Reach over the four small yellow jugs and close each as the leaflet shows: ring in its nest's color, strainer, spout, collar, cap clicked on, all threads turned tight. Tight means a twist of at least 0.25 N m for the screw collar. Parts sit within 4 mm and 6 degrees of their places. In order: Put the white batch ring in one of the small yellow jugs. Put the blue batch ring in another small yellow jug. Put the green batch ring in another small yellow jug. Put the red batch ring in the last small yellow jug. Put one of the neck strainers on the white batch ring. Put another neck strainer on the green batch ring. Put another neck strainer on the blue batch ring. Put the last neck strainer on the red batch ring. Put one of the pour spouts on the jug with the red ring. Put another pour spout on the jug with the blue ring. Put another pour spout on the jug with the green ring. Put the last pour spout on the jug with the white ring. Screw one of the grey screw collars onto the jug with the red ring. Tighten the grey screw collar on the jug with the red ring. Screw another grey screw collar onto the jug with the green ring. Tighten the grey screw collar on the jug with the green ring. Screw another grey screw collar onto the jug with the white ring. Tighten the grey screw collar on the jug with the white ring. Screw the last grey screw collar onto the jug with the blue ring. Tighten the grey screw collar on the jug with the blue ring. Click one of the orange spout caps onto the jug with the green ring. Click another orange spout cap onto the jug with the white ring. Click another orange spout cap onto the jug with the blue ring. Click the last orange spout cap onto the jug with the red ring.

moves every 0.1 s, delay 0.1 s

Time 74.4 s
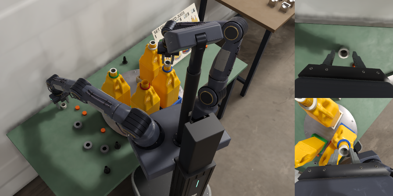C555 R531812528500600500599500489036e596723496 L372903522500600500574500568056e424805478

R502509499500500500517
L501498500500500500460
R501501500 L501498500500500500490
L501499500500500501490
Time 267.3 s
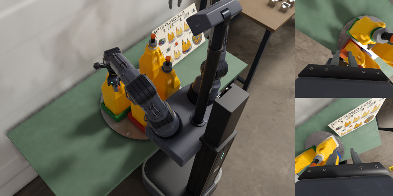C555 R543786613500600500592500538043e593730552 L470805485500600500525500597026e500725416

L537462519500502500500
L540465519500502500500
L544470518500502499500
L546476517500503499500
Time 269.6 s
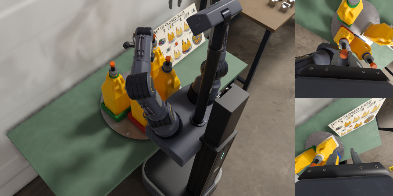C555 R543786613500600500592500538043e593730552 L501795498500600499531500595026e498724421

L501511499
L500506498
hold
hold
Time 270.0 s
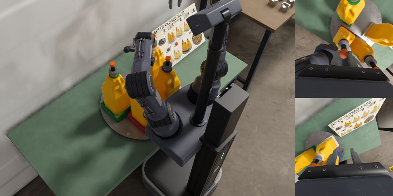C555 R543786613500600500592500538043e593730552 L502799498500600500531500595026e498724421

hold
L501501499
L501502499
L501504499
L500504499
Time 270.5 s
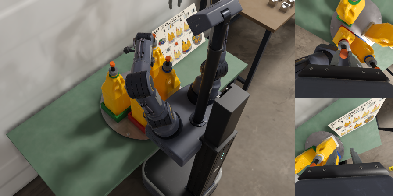C555 R543786613500600500592500538043e593730552 L502800498500600500531500595026e498723422

L500503499
hold
hold
hold
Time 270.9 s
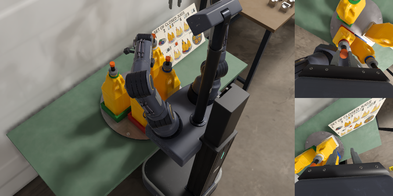C555 R543786613500600500592500538043e593730552 L502801498500600500531500595026e498723422

L500503499
L500507499
L500509499
L501509499
L501509499
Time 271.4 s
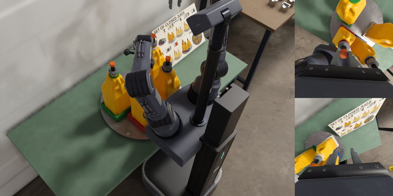C555 R543786613500600500592500538043e593729552 L501803498500600500531500595026e498723423

L501510499500500500500
hold
hold
hold
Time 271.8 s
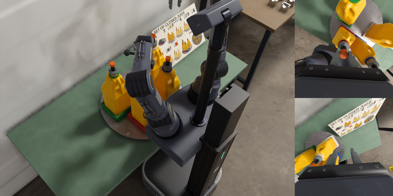C555 R543786613500600500592500538043e592730552 L502804498500600500531500595026e498723423

L500504499
L500500499
L500498499
L501496498
hold
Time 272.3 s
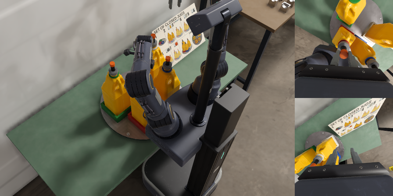C555 R543786613500600500592500538043e592730552 L501804498500600500531500595026e498723423

hold
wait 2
L500500499
L500502499500500500517
hold
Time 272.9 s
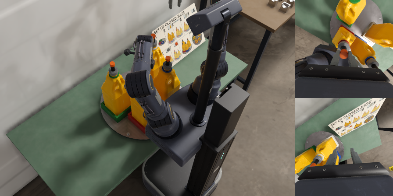C555 R543786613500600500592500538043e593730552 L501804498500600500531500595026e498723423

L501500499
hold
hold
hold
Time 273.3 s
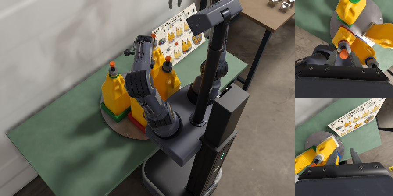C555 R543786613500600500592500538043e593730552 L502804498500600500531500595043e498723423

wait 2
L500488499
L496478499500500500537
L480477500
L462486499
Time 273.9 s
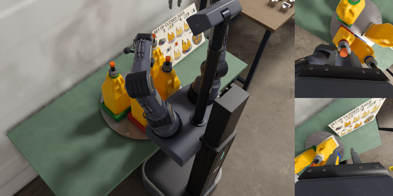C555 R543786613500600500592500538043e593730552 L500798498500600500531500595043e498724421

L451493495
L446497490
L448498484
L449498479
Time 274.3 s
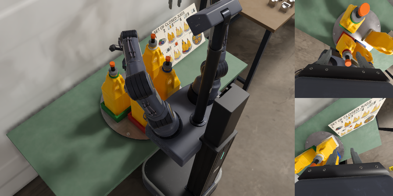C555 R543786613500600500592500538043e593730552 L477795495501600500531500595080e498724420

L452496473
L453493469
L457489467
L459487465
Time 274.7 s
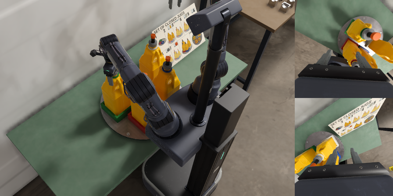C555 R543786613500600500592500538043e593730552 L460793484501600500531500595080e500724417

L463485466
L469485470
L474487476
L482492483
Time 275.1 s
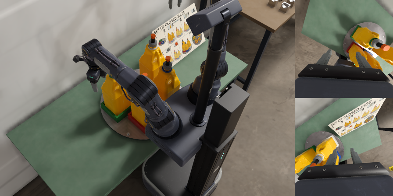C555 R543786613500600500592500538043e593730552 L445787471500600500531500595080e501724416

L490496491
hold
hold
hold
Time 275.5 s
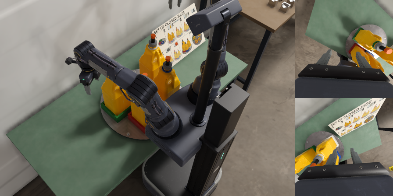C555 R543786613500600500592500538043e593730552 L442786468500600500531500595080e500724416

hold
hold
L502500500
hold
hold
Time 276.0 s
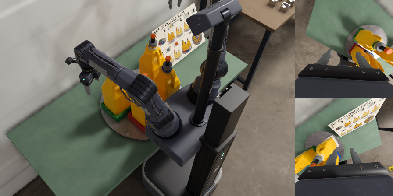C555 R543786613500600500592500538043e593730552 L442786468500600500531500595080e501724416

hold
hold
hold
hold
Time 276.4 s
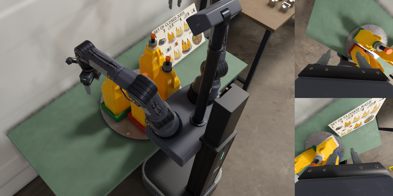C555 R543786613500600500592500538043e593730552 L442786468500600500531500595080e501724416

hold
hold
hold
hold
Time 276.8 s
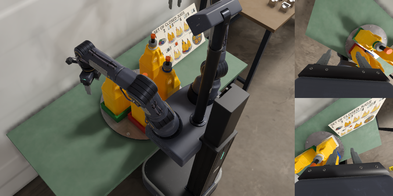C555 R543786613500600500592500538043e593730552 L442786468500600500531500595080e501724416

done
